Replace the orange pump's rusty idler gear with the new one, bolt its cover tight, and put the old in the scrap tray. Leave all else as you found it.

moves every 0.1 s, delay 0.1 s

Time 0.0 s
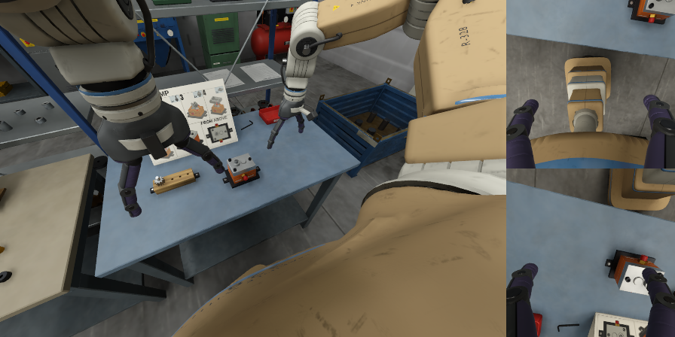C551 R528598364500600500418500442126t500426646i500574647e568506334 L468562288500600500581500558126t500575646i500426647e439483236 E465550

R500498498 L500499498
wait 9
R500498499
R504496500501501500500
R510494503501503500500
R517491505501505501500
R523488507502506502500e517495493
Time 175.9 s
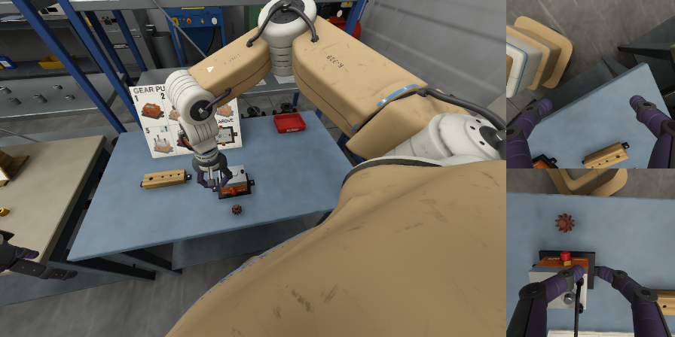C553 R467619322500600500402500481015t500484646i500516646e513525337 L392603262501600502405500531097t500557646i500444646e383514210 E459552

R480498519500500500500
R489499527
R498499531
R507499528
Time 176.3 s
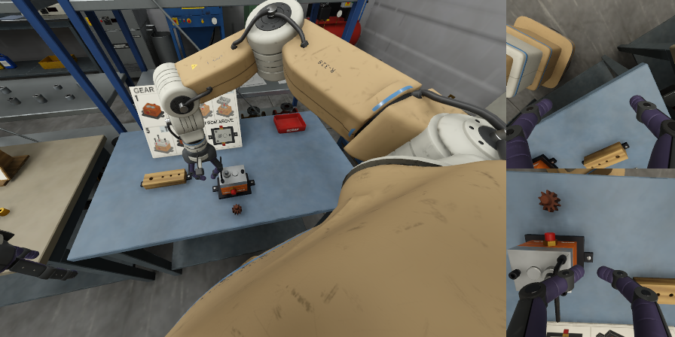C553 R461619333500600500402500481015t500484646i500516646e511526336 L392603262501600502405500531097t500557646i500444646e383514210 E459552

R514498522
R517498516
R520499511500499500500
R525499507500497500500
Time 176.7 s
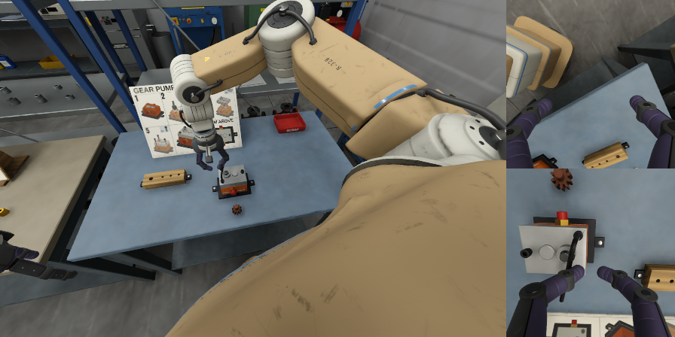C553 R469619342500600500402500479014t500484646i500516646e517526340 L392603262501600502405500531097t500557646i500444646e383514210 E459552

R529499500500494500500e521494509
R531499491500491500500
R528499479500489500500
R521499470500487499500
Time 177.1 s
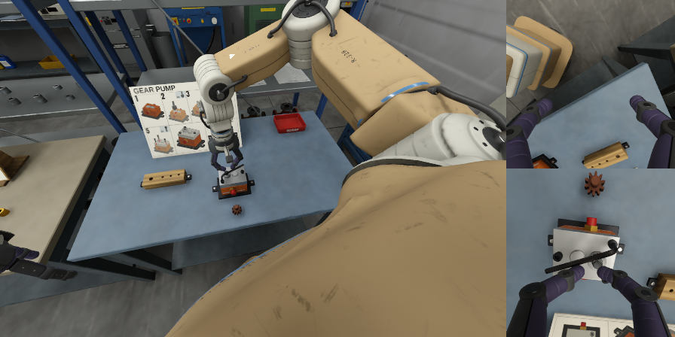C553 R480619337499600500405499468015t500484646i500516646e528523344 L392603262501600502405500531097t500557646i500444646e382514210 E459552

R509499465500487499500
R495499462500487499500
R481499467500487500500
R470499477499487500500
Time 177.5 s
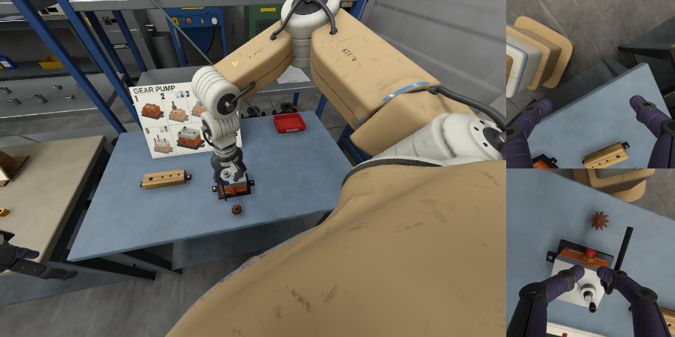C553 R478619323500600501414500449014t500484646i500515646e521523341 L392603262501600502405500531097t500557646i500444646e382515210 E459552

R466499491499487500500
R465499506500487500500e472500483
R471499519500487500500e479499486
R481498529500487501500e489499492
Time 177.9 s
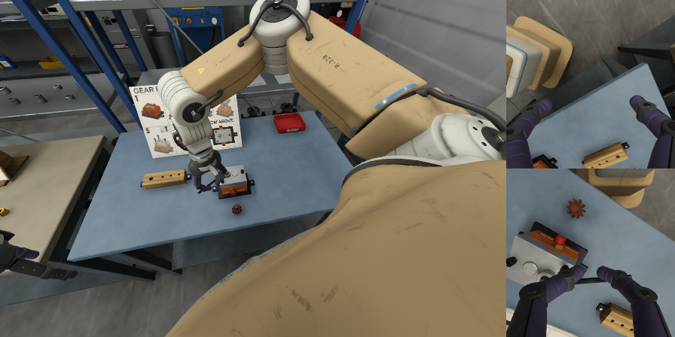C553 R464619325501600500426501433014t500484646i500515646e510523335 L392603262501600502405500531097t500557646i500444646e383514211 E459552

R494498535500487501500e499499499
R508499536500487501500
R522499530501487501500t500499501
R532499520501487501500
